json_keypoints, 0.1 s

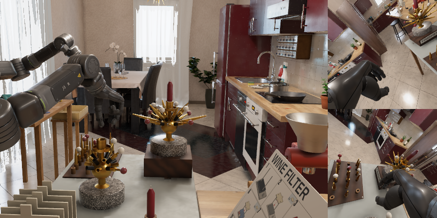R 507 -178 1122, -1 10 -100, 80 59 5, 27, tips 15 25 125, 24 68 126, 6 68 125, -10 40 66, -21 39 60. L 490 333 1183, 9 -2 -100, -98 18 -9, 26, tips 15 -26 125, 21 -67 125, 4 -67 125, -12 -67 122, -28 -70 109. Base. Camera 397 -1275 1391, 26 94 -20, 96 -26 2
{"right": {"points": [507.5, -190.1, 1241.6, 487.5, -192.3, 1120.9, 525.6, -164.2, 1123.4], "thumb": [15.2, 25.5, 124.6], "index": [23.9, 67.8, 125.6], "middle": [6.3, 68.0, 125.4], "ring": [-9.8, 40.4, 65.9], "little": [-21.5, 39.4, 59.6]}, "left": {"points": [479.3, 335.1, 1302.6, 467.6, 337.1, 1181.0, 512.5, 329.1, 1185.2], "thumb": [15.2, -26.5, 124.5], "index": [20.9, -67.2, 125.4], "middle": [3.9, -67.3, 124.9], "ring": [-12.4, -67.4, 121.7], "little": [-27.6, -69.7, 109.2]}, "base": [0.0, 0.0, 0.000]}

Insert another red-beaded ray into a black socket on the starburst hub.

{"right": {"points": [489.6, -117.0, 1232.7, 478.3, -134.8, 1112.2, 516.6, -106.7, 1113.8], "thumb": [15.4, 25.5, 124.6], "index": [23.9, 67.9, 125.5], "middle": [6.3, 67.3, 125.4], "little": [-21.4, 39.4, 60.0]}, "left": {"points": [479.5, 335.7, 1302.5, 468.1, 337.6, 1180.9, 512.6, 329.6, 1185.1], "thumb": [15.2, -26.5, 124.6], "index": [20.9, -67.1, 124.7], "middle": [3.2, -67.3, 125.4], "ring": [-12.4, -67.3, 121.7], "little": [-27.5, -69.6, 109.2]}, "base": [-0.1, 0.1, 0.000]}
